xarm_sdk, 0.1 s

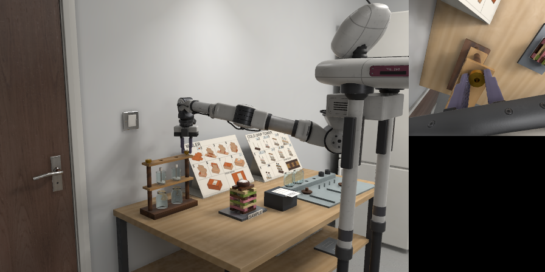R 901 175 1046, 0 0 -100, -81 -59 0, 25. Base. Camera -399 1370 1419, 69 -70 -17, -71 -70 -1
arm.set_servo_cartesian([901.3, 174.7, 1046.1, 179.8, 0.0, -53.7])
arm.set_gripper_position(195)
base.move(0.0, 0.0, 0.0)

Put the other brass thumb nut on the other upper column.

arm.set_servo_cartesian([902.3, 174.5, 1044.2, 179.8, 0.0, -81.8])
arm.set_gripper_position(7)
